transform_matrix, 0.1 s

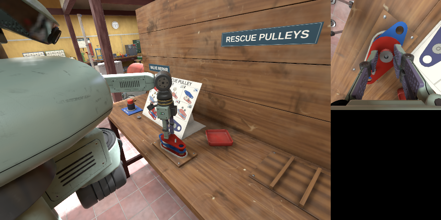R 572 34 82, 0 1 -100, 96 28 0, 32. Base. Camera 123 -324 467, 71 57 -42, 59 -80 -8
matrix: -0.282 0.959 0.001 0.572 0.959 0.282 0.007 0.034 0.006 0.003 -1.000 0.082; gripper: 0.032
base: 0.000 0.000 0.000

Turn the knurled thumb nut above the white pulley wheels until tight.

matrix: -0.299 0.954 0.001 0.572 0.954 0.299 0.007 0.034 0.006 0.003 -1.000 0.082
